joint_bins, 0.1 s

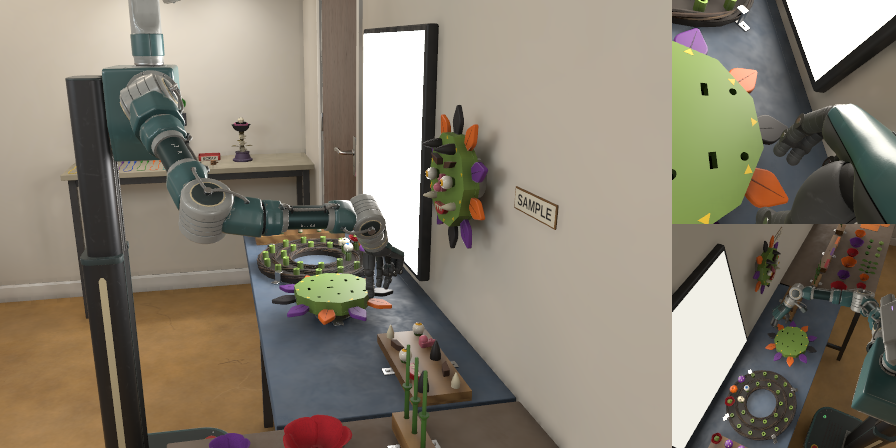R joints 28 53 -31 79 86 -61 -52, 543 -312 88, -1 0 -100, 61 79 -1, 47, tips 15 16 124, 24 78 125, 6 78 125, -10 40 62, -21 39 57. Torso joints 803. Base. Camera 217 -1596 626, 17 94 -28, 98 -18 -1

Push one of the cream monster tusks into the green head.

120 139 131 150 120 136 158 126 128 128 128 128 128 128 128 128 128 128 128 128 128 128 128 128 128 128 128
